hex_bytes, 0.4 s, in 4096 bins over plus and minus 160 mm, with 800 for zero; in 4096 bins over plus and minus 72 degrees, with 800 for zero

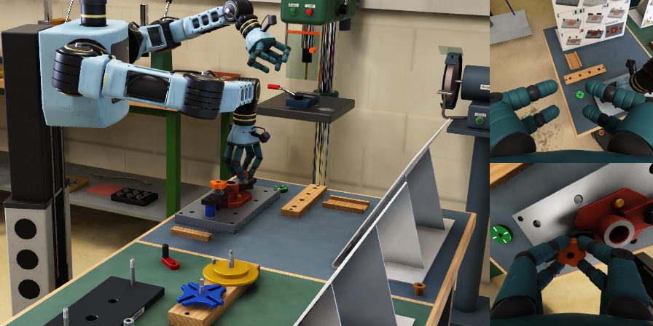R 11 572 1814, 0 100 0, -74 0 -68, 8, tips 20 -9 128, 19 15 130, -19 15 130, -19 -17 131. L 104 323 1990, 54 67 -52, -69 0 -72, 29, tips 19 23 109, 19 -23 109, -19 -23 109, -19 22 109. Base. Camera 655, 1 29 96, 100 -3 0

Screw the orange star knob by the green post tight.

8017FE8058067F8D1CFFA7F585C7DD80077F7D580078C7C98008787C9800800800800800800BD6800800800800800800800800800800800800800800800
